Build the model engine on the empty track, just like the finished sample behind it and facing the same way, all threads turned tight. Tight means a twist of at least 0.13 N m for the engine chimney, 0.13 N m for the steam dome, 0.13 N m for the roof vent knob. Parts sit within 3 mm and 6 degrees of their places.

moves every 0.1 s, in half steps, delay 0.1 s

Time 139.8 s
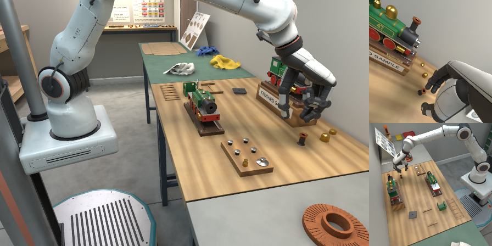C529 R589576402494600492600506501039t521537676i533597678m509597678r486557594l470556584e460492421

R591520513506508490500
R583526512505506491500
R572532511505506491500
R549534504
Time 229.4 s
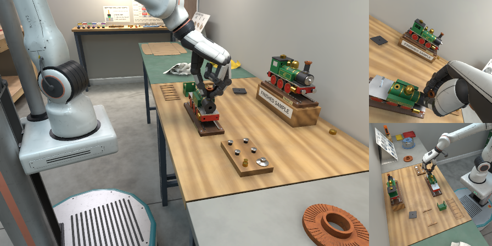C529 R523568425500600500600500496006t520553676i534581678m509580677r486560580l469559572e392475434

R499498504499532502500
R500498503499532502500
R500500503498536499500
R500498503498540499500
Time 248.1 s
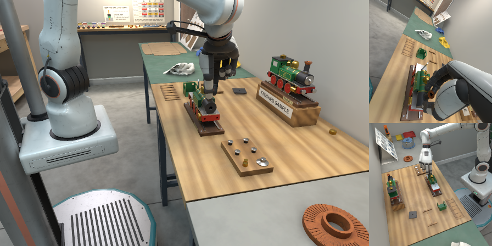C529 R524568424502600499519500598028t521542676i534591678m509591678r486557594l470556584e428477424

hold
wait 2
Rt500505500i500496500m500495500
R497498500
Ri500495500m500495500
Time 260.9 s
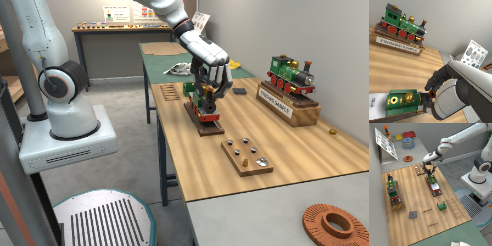C529 R523569425500600500594500465028t522542677i534591678m509591678r486558592l469557581e392475431

R498496499501470498500r500499502l500500502
R498496499501472498500l500500502
R498496499500472500500
R501496498500472500500l501499501
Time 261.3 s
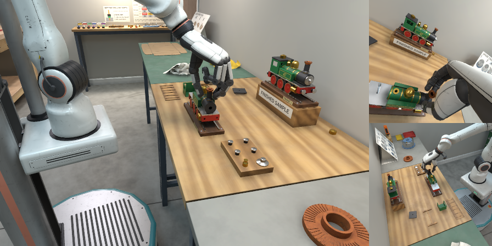C529 R523568425500600499599500488028t522542677i534591678m509591678r486557594l469556583e391475433

R501498498502472501500l501499501
R500498497502470501500
R498498499501470498500
R498500499501470498500
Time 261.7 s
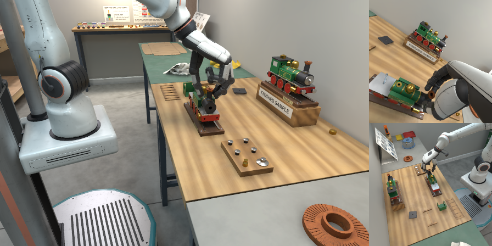C529 R523568425500600499599500513028t522542677i534591678m509591678r486557594l470555584e394475434

R498500499500466500500
R501502498500462500500
R501502498502460501500
R500502497502458501500
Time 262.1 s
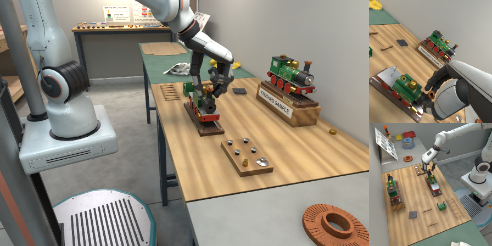C529 R523568425500600499593500536028t522542677i534591678m509591678r486557594l470555584e398474434

R500502497500462500500
R498502499500466500500
R498502499502480501500
R500500500502492501500
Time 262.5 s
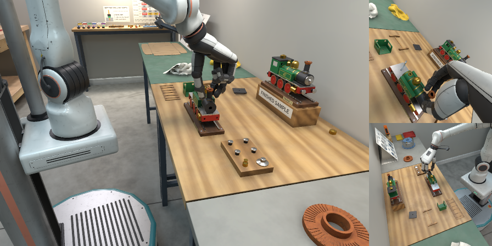C529 R523568425501600499580500560028t522542677i534591678m509591678r486557594l470555584e405474432

hold
hold
Rt500506500i500495500m500495500
hold
Rt500506500i500495500m500495500
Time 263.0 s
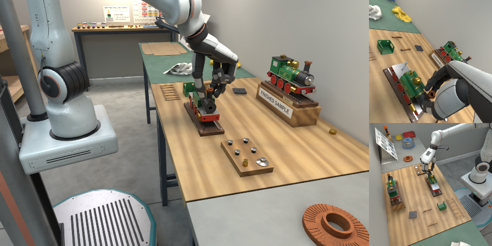C529 R523568425500600499579500561025t522543677i534590678m509590678r486557594l470555584e407474431

Rt499505500i500495500m500495500
Rt499505500i500495500m500495500
Rt500505500i500495500m500495500
Rt500501500i500495500m499500500
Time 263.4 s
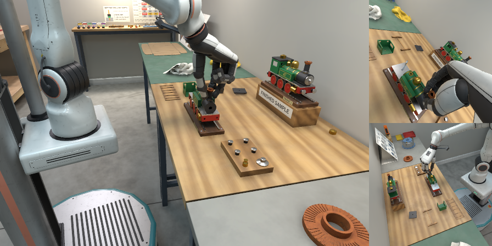C529 R523568425500600499579500561011t521551677i534583678m509584678r486557594l470555584e407474431

Ri500495500
Rt500503499i499499500m500497499
R498500499500502500500t501513496i498496498m500493497r500501497l500500499
R498500499500508500500t502518494i498493496m500491496r500500496l501500496
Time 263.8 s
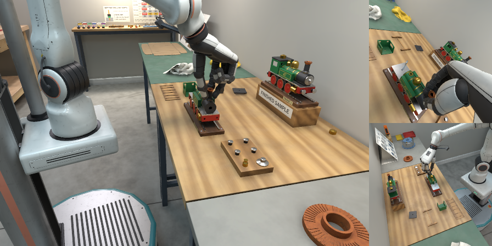C529 R523568425500600499579500561008t521551677i534579679m509583678r486557594l470555584e407474431

R500500500500516500500t502519494i498491497m499490496r500500496l501501496
R500500500500522500500t502520494i498491497m499489496r500500496l501501496
R500500500500524500500t503521493r500500496l501501496
R500500500498526499500t503522492i498491496m499488495r500501496
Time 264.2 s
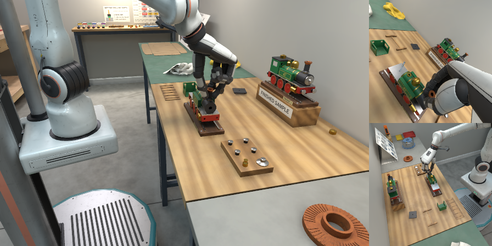C529 R523568425500600500585500552005t520553677i533578678m509582678r486557589l470556580e404474432

R500502500498526499500t504523492r500501496l500501497
R500502500500524500500t505525491i498490496m499487494r499501496l500501497
R500502500500522500500t505527490m500486494r499501496l500501497
R500502500500518500500m500486493l500501497
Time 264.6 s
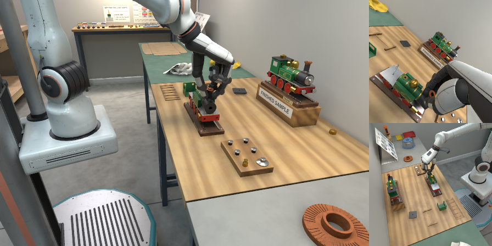C529 R523568425500600500594500535004t519554677i534577677m508582678r486558584l470558575e399474434

R500502500500514500500i497490496r500502498l500501498
Rt506527489m499485493r500502498
hold
Rt507527490r499502499
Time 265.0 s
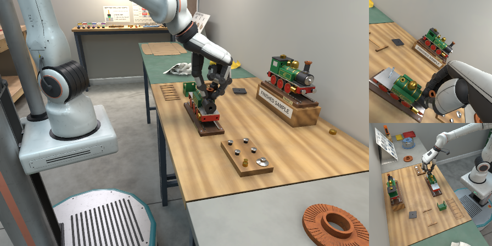C529 R523569425501600500597499525004t518554676i533577677m508582678r486559581l469559573e396474434

hold
hold
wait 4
R500500500499506502500t508527490
R500500500500512503500
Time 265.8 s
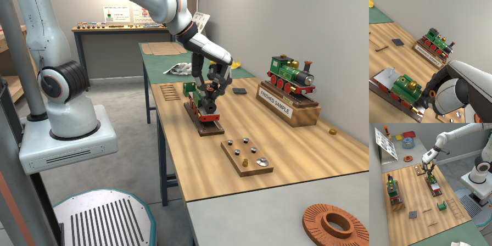C529 R523569425501600500597499525004t518554676i533577677m508582678r485561580l469559572e396474434

R500502500500514503500
R500502500499516502500
R500502500500516500500
R500500500500512500500
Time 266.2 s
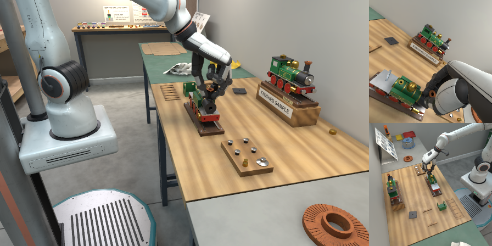C529 R523569425501600499599499514003t518554676i533576677m508582678r485561580l469559572e395474434

Rt510527490m500484493
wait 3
R501500498502502501500
hold
hold
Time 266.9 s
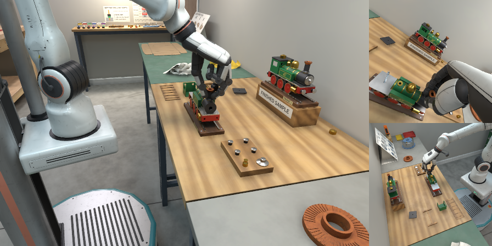C529 R523568425501600500599499510003t518554676i533576677m508582678r485561580l469559572e394475434

hold
R500502500500504500500
R500502500500508500500
R500502500500512503500t511527490i498492497m500484492
R500502500500514503500
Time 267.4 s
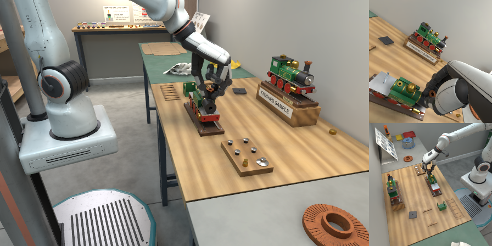C529 R523569425501600499600499506003t518554676i533576677m508582678r485561580l469559572e393475434

R500502500502514501500
R500502500502510501500
R500502500500506500500
hold
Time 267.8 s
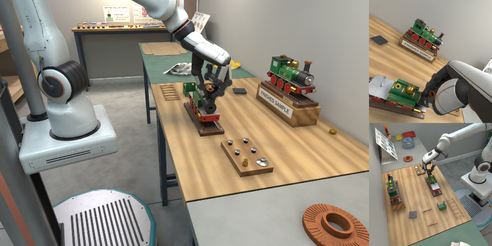C529 R523569425501600500600499499003t519554676i534576677m509583678r485561580l469559572e392475434

hold
Rt512527490m499482492
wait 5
Rt511522492i498494497m499485493
Rt504508498i499498499m499494498
Rt500499500i500501500m500501500
Rt500499500
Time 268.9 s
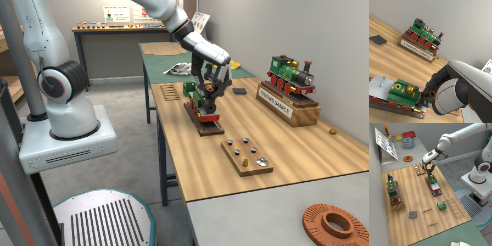C529 R523569425501600499600499498004t519554676i534576677m509583678r485561580l469559572e392475434

Rt500499500i500502500m501502500
Rt500499500i500503500m500502500
Rt501495500i500506500m500505500r500499501l500499501
Rt502488499i499512500m500509499r500499502l500500504
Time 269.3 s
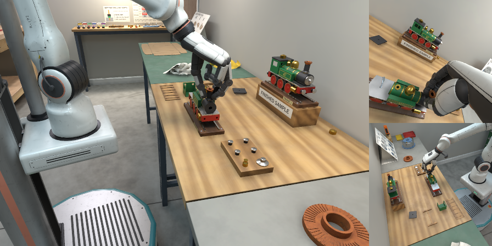C529 R523569425501600500600499498010t518551677i534579677m509585678r485561580l469559572e392475434

Rt502484500i500519501m500513500r500497509l500498505
Rt501483500i500519501m500516500r500499506l501498508
Rt501484500i500517500m500517500r500499503
Rt501487500i500513500m500513500r500500503l500501504
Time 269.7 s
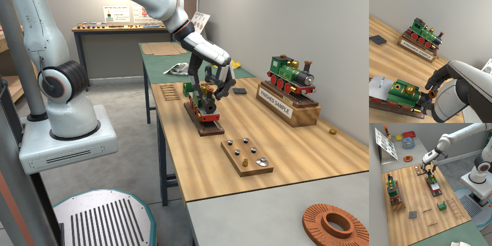C529 R523569425501600500600499498043t520535676i534599678m509600678r486558587l469557579e392475434

Rm500506500l501500502
Rr500500503l501500502
Rr500500503l501499501
Rt500499500r500500503l501499501
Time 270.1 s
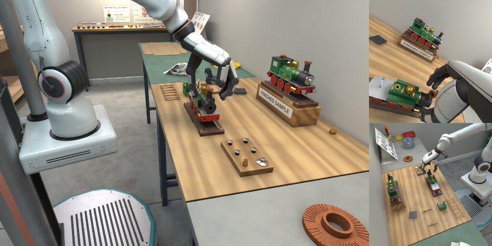C529 R523569425501600500600499498068t521522676i534611678m509612678r486558590l469557583e392475434

R500498500l501499501
R498482499r500499502
R497464500
R497454503500504500500
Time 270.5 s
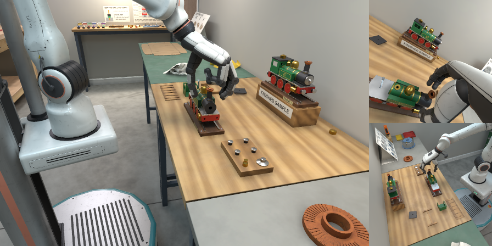C529 R523568425501600500600499498069t521521676i534611678m509612678r486557593l470555585e392475434

R497456510500512500500
R495470522499522502500
R496482530499530502500
R496488533500534500500
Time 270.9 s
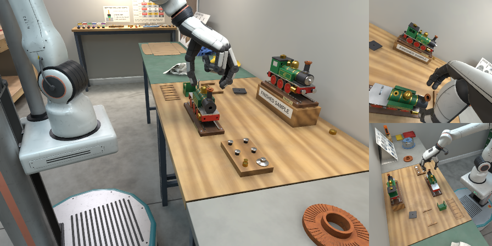C529 R522559427500600500599499488069t521521676i534611678m509612678r486557594l470555585e388476433

R495490535500536500500
R495492535500536500500
R496492533500536500500
R496490533500536500500
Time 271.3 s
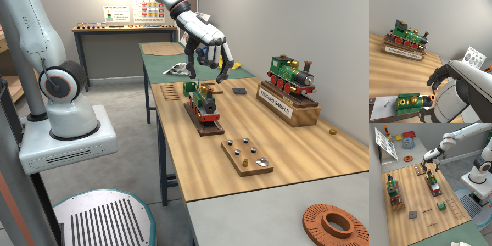C529 R521557435501600500592499462069t521521676i534611678m509612678r486557594l470555585e387476429

R495490535500536503500
R495492535500536503500
R495492535500536503500
R495492535500538503500
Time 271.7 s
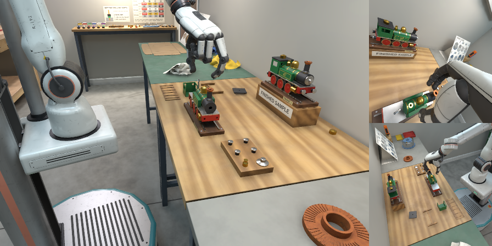C529 R520554442501600499578499437069t521521676i534611678m509612678r486557594l470555585e394475428

R495492535500536503500
R495496535500536503500
R495498535500536503500
R495502535502536501500
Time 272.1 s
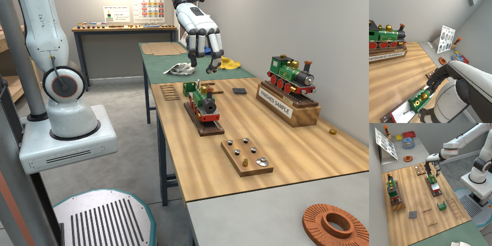C529 R519552450502600499557498418069t521521676i534611678m509612678r486557594l470555585e403474430

R495506535502536501500
R493510533502538504500
R493510533502536504500
R493510533502536504500
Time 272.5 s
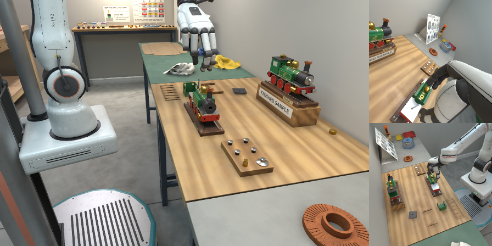C529 R518553457502600499532499405069t521521676i534611678m509612678r486557594l470555585e414474436

R493510533503536503500
R493512533502536501500
R493512533500536503500
R494510532500536503500
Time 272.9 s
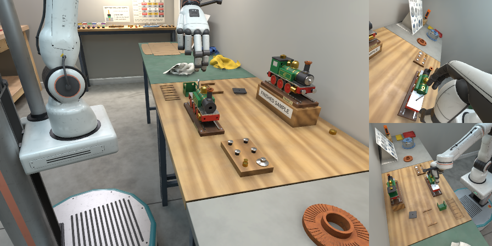C529 R517555465502600499504499400069t521521676i534611678m509612678r486557594l470555585e424476443

R494510532503536503500
R493512533503536503500
R493514533502538501500
R494518532502536501500
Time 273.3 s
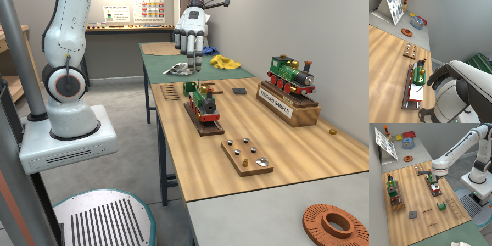C529 R516557472501600499476500403069t521521676i534611678m509612678r486557594l470555585e433480450

R494520532502536501500
R494524532503536500500
R493526530503536500500
R493526530502536501500
